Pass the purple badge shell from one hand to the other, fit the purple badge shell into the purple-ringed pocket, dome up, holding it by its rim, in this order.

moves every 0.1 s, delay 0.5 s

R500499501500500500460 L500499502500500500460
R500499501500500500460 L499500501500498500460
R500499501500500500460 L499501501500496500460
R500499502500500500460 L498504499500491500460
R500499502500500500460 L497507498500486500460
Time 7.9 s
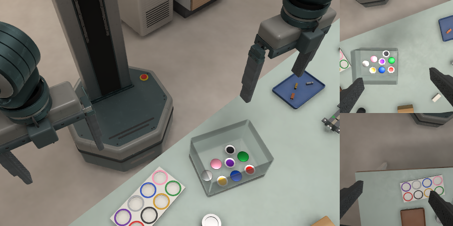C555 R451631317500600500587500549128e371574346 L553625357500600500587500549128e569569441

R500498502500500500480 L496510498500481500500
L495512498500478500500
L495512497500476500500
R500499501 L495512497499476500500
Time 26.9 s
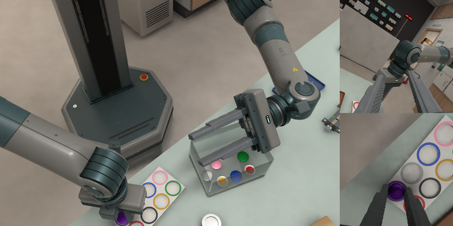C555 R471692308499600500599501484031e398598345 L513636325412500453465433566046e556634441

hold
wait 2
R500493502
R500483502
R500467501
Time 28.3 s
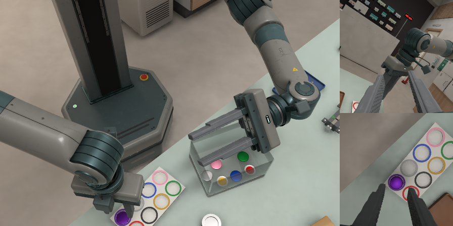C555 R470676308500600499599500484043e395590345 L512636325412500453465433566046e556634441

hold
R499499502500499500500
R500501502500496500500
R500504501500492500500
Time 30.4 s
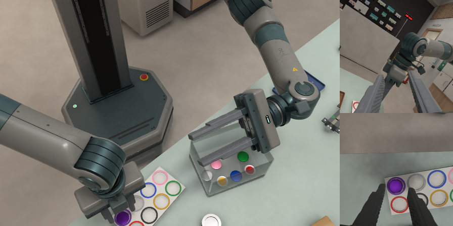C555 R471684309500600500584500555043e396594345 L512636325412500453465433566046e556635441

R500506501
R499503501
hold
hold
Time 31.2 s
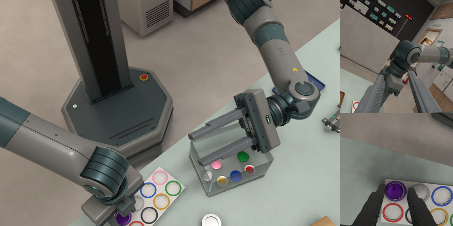C555 R471692309500600500567500574043e398598345 L512636325412500453465433566046e556635441

hold
R500499502500500500497
hold
hold
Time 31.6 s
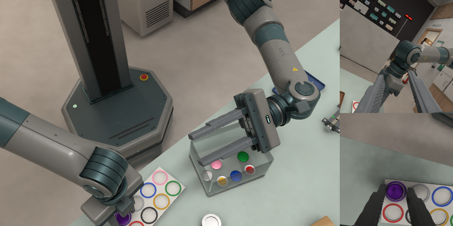C555 R471692309500600500567500574040e398599345 L512636325412500453465433566046e556635441

hold
hold
hold
hold
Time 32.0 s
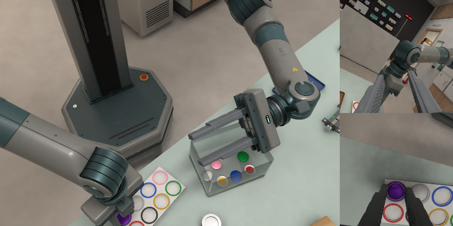C555 R471692309500600500567500574034e398599345 L512636325412500453465433566046e556635441

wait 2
R500488501500500500509
R500476501
R500457501
R500446502
R500445501
R499455501
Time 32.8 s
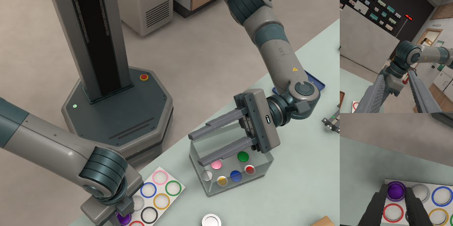C555 R471692309500600500567500574034e398599345 L512636325412500453465433566046e556635441

R499472502
hold
hold
hold
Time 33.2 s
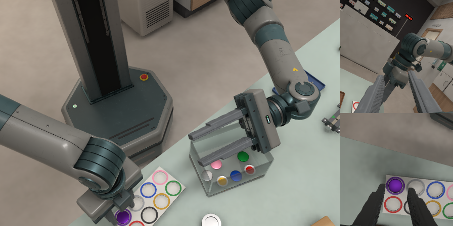C555 R471681309500600500567499574043e396593345 L512636325412500453465433566046e556635441

hold
hold
hold
hold
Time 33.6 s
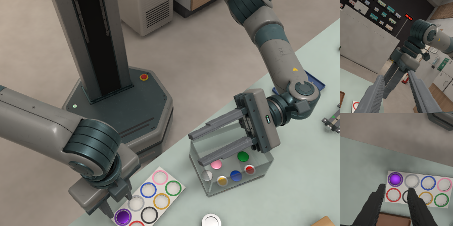C555 R471670309500600500567499574043e394587344 L512636325412500453465433566046e556635441

hold
R500499501
hold
hold
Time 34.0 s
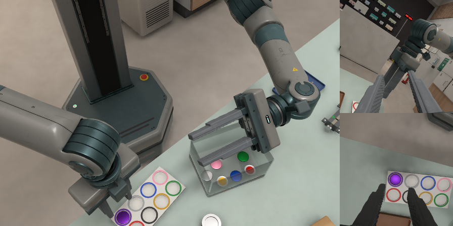C555 R471670309500600501567499574043e394587344 L512636325412500453465433566046e556635441

hold
hold
hold
hold
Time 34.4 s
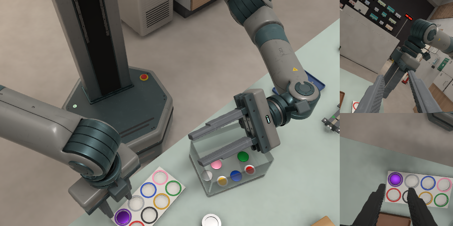C555 R471670309500600501567499574043e394587344 L512636325412500453465433566046e556635441

done
